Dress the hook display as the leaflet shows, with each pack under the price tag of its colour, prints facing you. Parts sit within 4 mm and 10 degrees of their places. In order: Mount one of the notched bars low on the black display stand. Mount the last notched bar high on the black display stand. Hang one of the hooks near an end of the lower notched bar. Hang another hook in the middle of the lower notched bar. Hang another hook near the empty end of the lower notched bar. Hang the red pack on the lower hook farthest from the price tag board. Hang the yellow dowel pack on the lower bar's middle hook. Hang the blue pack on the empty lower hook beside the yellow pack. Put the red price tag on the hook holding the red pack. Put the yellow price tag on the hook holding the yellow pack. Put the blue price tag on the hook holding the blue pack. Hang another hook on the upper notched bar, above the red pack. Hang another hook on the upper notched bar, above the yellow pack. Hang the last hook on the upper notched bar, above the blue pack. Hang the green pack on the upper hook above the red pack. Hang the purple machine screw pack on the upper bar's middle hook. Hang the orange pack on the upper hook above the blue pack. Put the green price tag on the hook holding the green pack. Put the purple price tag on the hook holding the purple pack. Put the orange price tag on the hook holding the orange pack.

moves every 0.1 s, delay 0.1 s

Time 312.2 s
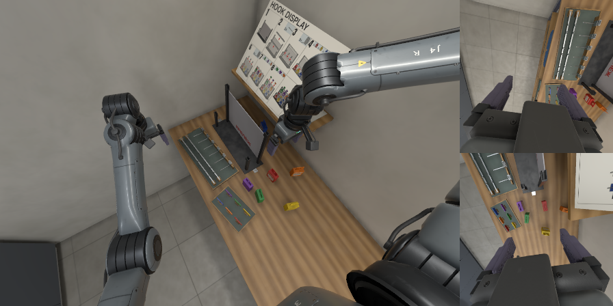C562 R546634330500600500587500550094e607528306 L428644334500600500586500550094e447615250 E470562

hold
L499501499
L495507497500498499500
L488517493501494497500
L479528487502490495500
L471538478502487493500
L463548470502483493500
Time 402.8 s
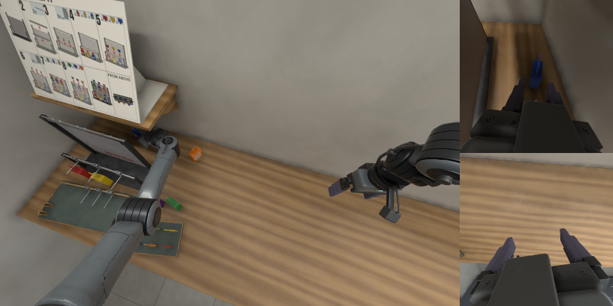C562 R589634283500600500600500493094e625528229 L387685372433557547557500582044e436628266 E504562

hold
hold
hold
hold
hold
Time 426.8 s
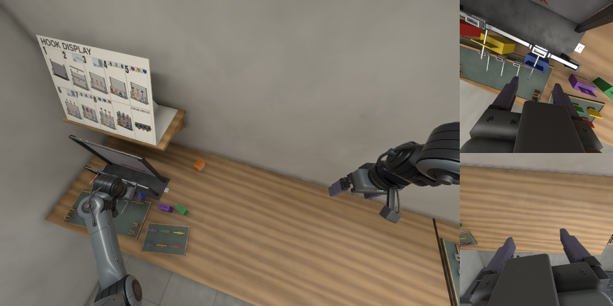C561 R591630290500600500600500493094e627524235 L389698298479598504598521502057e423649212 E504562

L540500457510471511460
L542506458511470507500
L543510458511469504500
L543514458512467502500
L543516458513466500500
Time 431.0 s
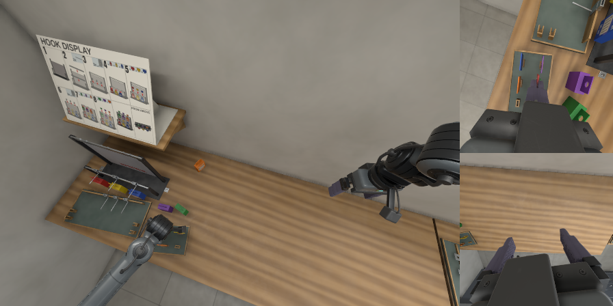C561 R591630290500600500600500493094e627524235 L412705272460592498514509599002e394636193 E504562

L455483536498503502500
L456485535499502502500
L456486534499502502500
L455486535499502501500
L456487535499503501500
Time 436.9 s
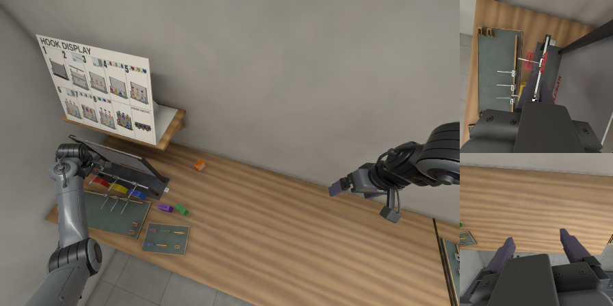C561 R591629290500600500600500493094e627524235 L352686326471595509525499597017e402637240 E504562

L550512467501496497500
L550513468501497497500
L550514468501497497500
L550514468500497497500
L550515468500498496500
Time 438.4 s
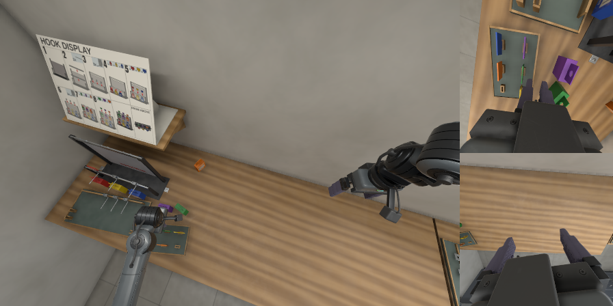C561 R591629290500600500600500493094e627524235 L430713275493600503512498599017e429645184 E504562

L531517478498498494500
L520512486499498495500
L510507493499499497500
L504503498
hold
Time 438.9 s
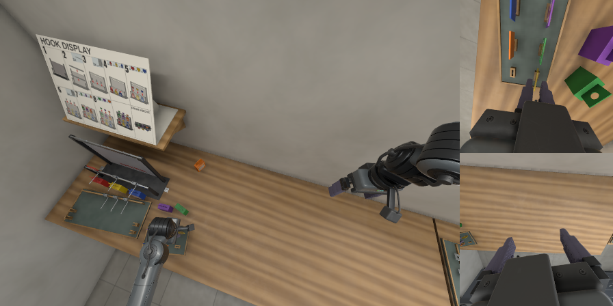C561 R591629290500600500600500493094e627524235 L440719268500600500509500600017e435643180 E504562

hold
hold
L500500500
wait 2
L499507500500499500500
L499513500e500501503
L500516500500499499500e499501504
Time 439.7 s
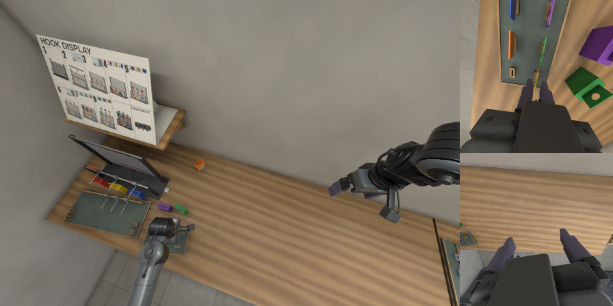C561 R591629290500600500600500493094e627524235 L440721268500600500508500600017e435644180 E504562

L500514500e498501504
L499509500e499501502
hold
hold
L500499500500500500483
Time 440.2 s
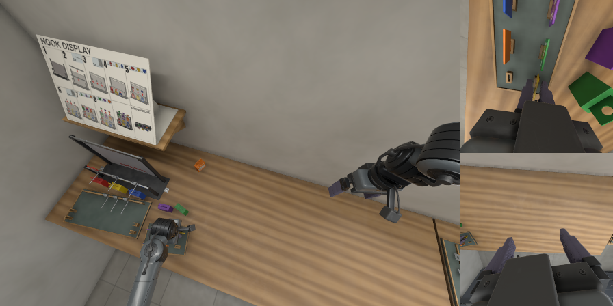C561 R591630290500600500600500493094e627524235 L440726268501600500508500600017e434644181 E504562

hold
hold
hold
hold
hold
hold
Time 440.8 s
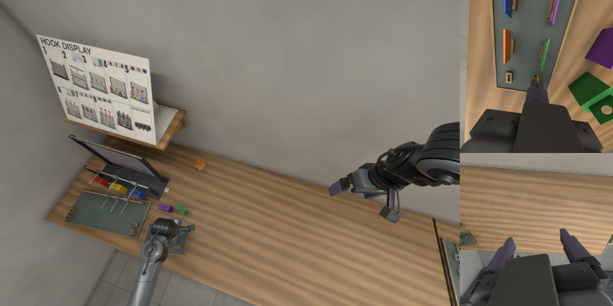C561 R591630290500600500600500493094e627524235 L440726268501600500508500600002e434644181 E504562

hold
L500488500
L498475501500501501500
L488470509500503502500
L475469518499505503500
L464469526498506503500
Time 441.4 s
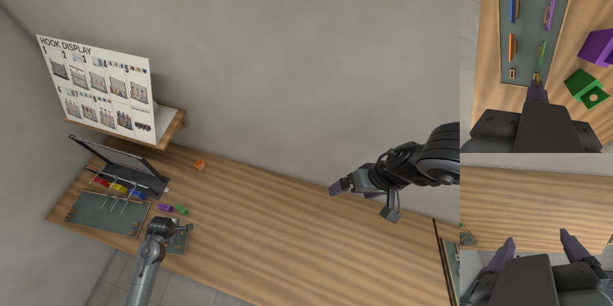C561 R591630290500600500600500493094e627524235 L436715270499600500511500599002e435644182 E504562

L458472530498506504500
L455474532499506504500
L453476533499505504500
L453478534499504503500
L453479534499504502500
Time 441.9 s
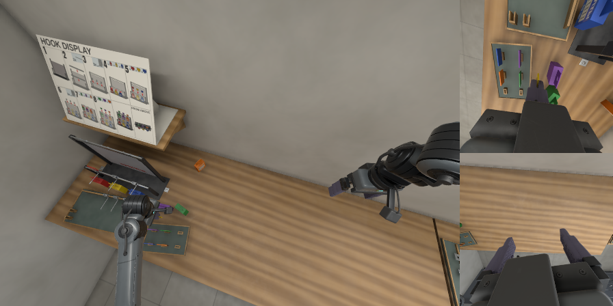C561 R591630290500600500600500493094e627524235 L412701287492600498521504598002e435649202 E504562

L453481534499504501500
L453482535499503501500
L454484536500502500500
L454485536500502499500
L454488536500502499500
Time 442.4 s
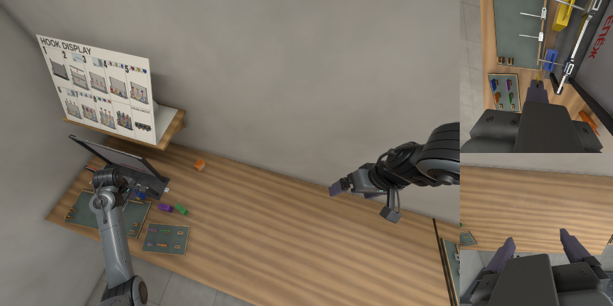C561 R591630290500600500600500493094e627524235 L384690308493600497527505596002e425647228 E504562

L454489537499502498500
L455493536499501496500
L458496535500501496500
L469501525500501497500
L481504516500501498500
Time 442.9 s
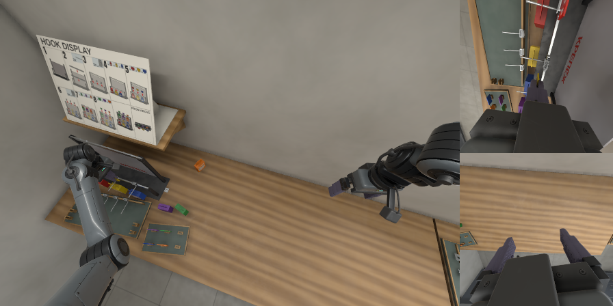C561 R591630290500600500600500493094e627524235 L363687325498600495530505595002e409635252 E504562

L491506508
L496504503
hold
hold
L501500500500501500500
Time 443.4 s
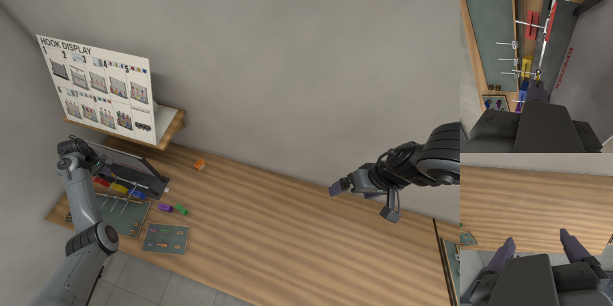C561 R591630290500600500600500493094e627524235 L359689328500600495530505595002e407632255 E504562

hold
hold
hold
L500502500
L501505500
L501506501
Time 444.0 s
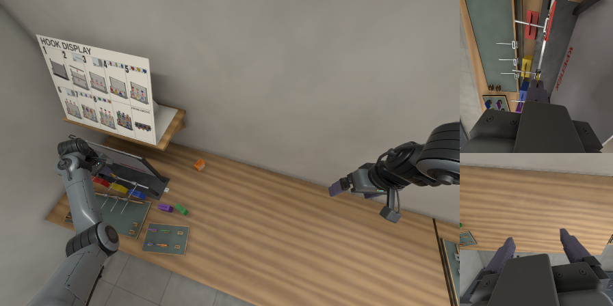C561 R591630290500600500600500493094e627524235 L359689328500600495531505595002e407632254 E504562

L501506501
L500505500
L500506500
L500506500
hold
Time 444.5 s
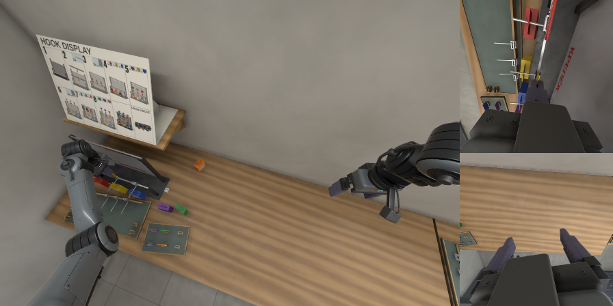C561 R591630290500600500600500493094e627524235 L359693329499600495531505595002e407632254 E504562

L500501500
hold
hold
L500501500500499500510
L500501500500499500508
hold
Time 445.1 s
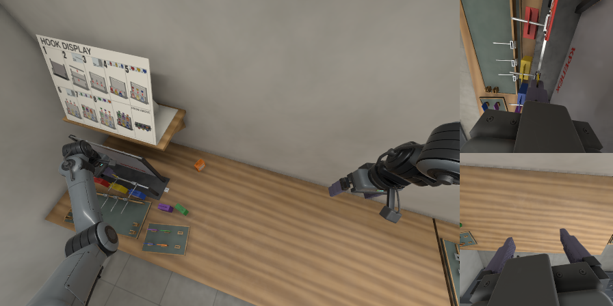C561 R591630290500600500600500493094e627524235 L359693329500600495530505595009e407632254 E504562

hold
L500499501
L501499502
L501500503
L501500503
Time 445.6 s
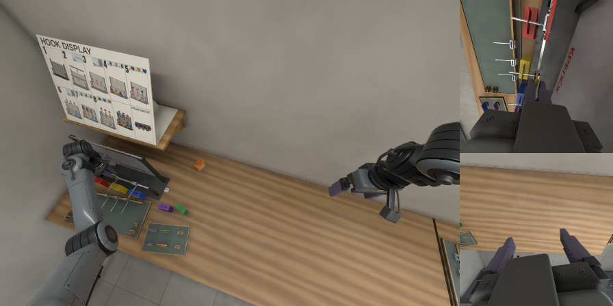C561 R591630290500600500600500493094e627524235 L360693329500600495530505595009e407632255 E504562

hold
hold
hold
L500500499
hold
L500500499
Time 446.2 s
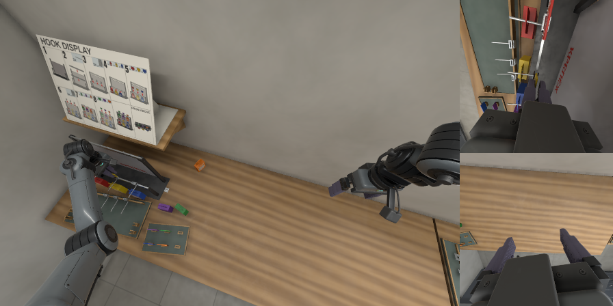C561 R591630290500600500600500493094e627524235 L360693329500600495530505595009e407632255 E504562

hold
hold
L500488500500500500508
L501477498
L504478489501498502500
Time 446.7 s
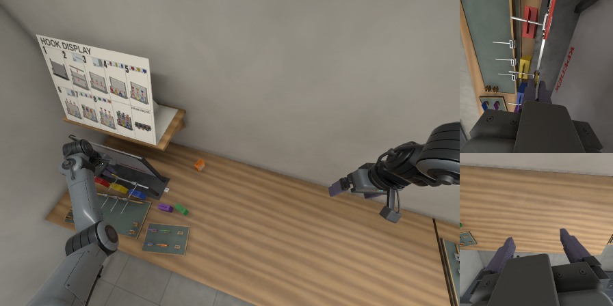C561 R591630290500600500600500493094e627524235 L360689329499600495530505595009e407632255 E504562

L510488477501496505500
L518501463500495506500
L524510456500495506500
L526517454501495505500
L527520455501496505500
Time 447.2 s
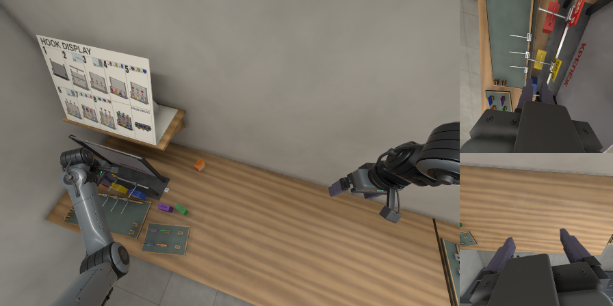C561 R591630290500600500600500493094e627524235 L368687313490599497523505597017e418645233 E504562

L527521456501497504500
L527521456500497503500
L527522457501497502500
L528523458501497501500
L529523457501498501500
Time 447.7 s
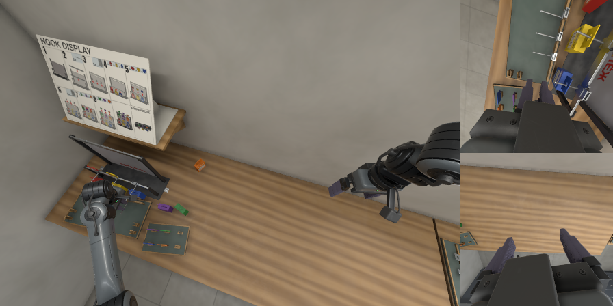C561 R591630290500600500600500493094e627524235 L385700286484599498516504599017e427649203 E504562

L528523458501498501500
L528524458501498500500
L528524460501498500500
L528523462502498500500
L524520465502498500500e495483463
